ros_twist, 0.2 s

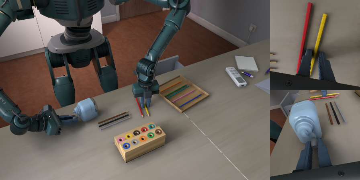R 411 -139 28, -15 89 -42, 99 16 -1, 13. L 435 185 12, 1 1 -100, 18 98 1, 15. Base. Camera 1124 -171 762, -70 31 -65, 40 91 0

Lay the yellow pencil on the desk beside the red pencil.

right_twist: {linear: {x: 0.000, y: 0.000, z: 0.000}, angular: {x: 0.00, y: 0.00, z: 0.00}}
right_gripper: {position: 0.012}
left_twist: {linear: {x: 0.000, y: 0.000, z: 0.000}, angular: {x: 0.00, y: 0.00, z: 0.00}}
left_gripper: {position: 0.016}
cmd_vel: {linear: {x: 0.000, y: 0.000}, angular: {z: 0.00}}
